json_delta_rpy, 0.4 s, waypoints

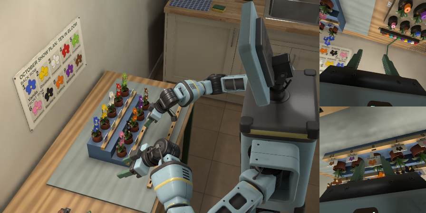R 548 -162 941, 50 -1 -87, 1 100 -1, 46. L 496 288 1132, 75 5 -66, -6 100 0, 59. Base. Camera 168 997 2124, 20 -72 -66, -96 -29 2

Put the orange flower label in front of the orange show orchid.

{"right": {"position": {"x": 26.5, "y": 6.7, "z": -18.7}, "rotation": {"roll": 0.0, "pitch": -0.3, "yaw": 0.0}, "grip": 0.40}, "left": {"position": {"x": 0.0, "y": -0.1, "z": 0.2}}, "base": {"forward": -0.1, "left": 0.0, "turn_left": 0.0}}
